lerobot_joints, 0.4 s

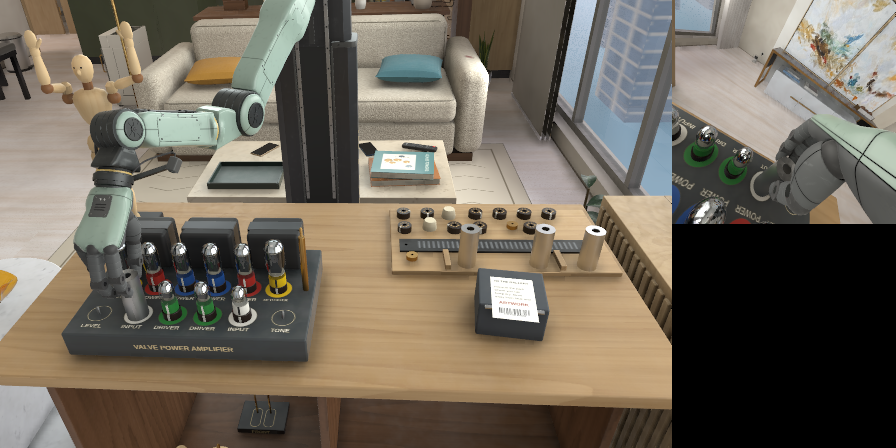R joints 23 47 64 12 -75 -17, 811 -248 141, 1 2 -100, 100 -10 1, 29, tips 19 32 148, 30 81 150, 8 80 149, -14 52 67. Torso joints 622. Base. Camera 1511 185 703, -84 -7 -53, -6 100 -4
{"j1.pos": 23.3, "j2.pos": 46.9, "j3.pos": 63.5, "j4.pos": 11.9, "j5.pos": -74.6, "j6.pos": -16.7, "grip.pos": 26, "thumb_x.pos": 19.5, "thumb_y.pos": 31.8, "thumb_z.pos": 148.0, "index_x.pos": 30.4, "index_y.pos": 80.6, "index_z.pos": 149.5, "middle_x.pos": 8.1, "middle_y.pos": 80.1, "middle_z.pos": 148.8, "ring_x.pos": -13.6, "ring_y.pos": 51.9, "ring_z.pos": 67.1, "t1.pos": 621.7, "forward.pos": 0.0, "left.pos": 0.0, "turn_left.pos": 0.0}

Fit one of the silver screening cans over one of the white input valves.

{"j1.pos": 23.3, "j2.pos": 47.1, "j3.pos": 63.4, "j4.pos": 11.8, "j5.pos": -74.8, "j6.pos": -16.7, "grip.pos": 27, "thumb_x.pos": 19.5, "thumb_y.pos": 30.6, "thumb_z.pos": 148.1, "index_x.pos": 30.6, "index_y.pos": 81.6, "index_z.pos": 149.6, "middle_x.pos": 7.6, "middle_y.pos": 81.4, "middle_z.pos": 149.0, "ring_x.pos": -13.6, "ring_y.pos": 51.1, "ring_z.pos": 67.5, "t1.pos": 622.6, "forward.pos": -0.1, "left.pos": 0.0, "turn_left.pos": 0.0}
